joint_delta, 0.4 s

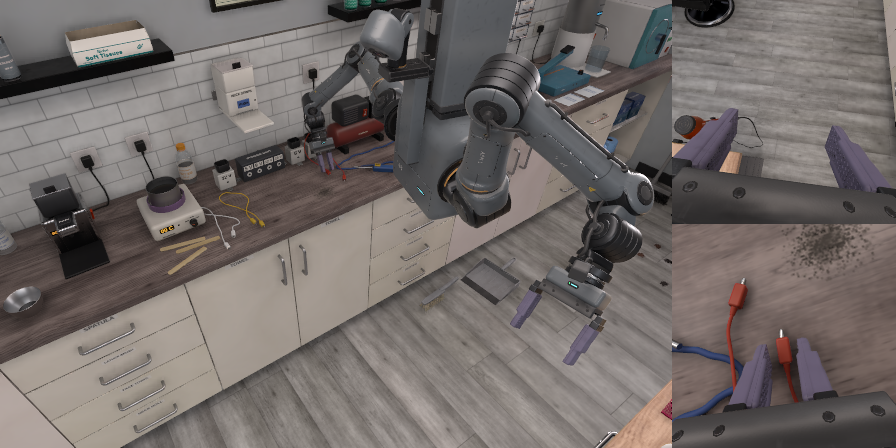R joints 38 104 -87 88 -54 41 158, 155 -599 21, -6 50 -86, 99 12 0, 29. L joints 160 12 56 137 78 24 -67, 121 582 387, 62 27 -74, 26 -96 -14, 94. Torso joints 769. Base. Camera 601 893 1047, -23 -72 -65, -95 32 -2

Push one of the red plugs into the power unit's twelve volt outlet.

R500497496499506499502471 B500500500
